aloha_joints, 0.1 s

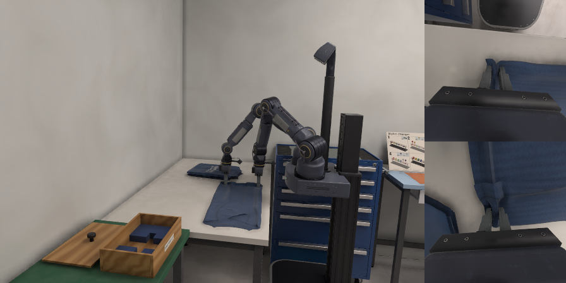R joints -23 68 -21 79 0 39 14, 543 -85 18, 0 0 -100, 0 100 0, 16. L joints -44 67 -4 103 -26 26 67, 335 -85 18, 0 -1 -100, 1 100 -1, 16. Torso joints 572. Base. Camera 282 1854 614, 18 -97 -17, -98 -18 2
[-0.773, 1.167, -0.065, 1.805, -0.455, 0.447, 1.172, 0.14, -0.398, 1.189, -0.371, 1.379, 0.000, 0.683, 0.236, 0.14, 0.572, 0.000, 0.000, 0.000]

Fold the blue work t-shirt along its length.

[-0.773, 1.180, -0.067, 1.801, -0.456, 0.440, 1.173, 0.07, -0.394, 1.196, -0.370, 1.377, 0.001, 0.678, 0.235, 0.07, 0.572, 0.000, 0.000, 0.000]
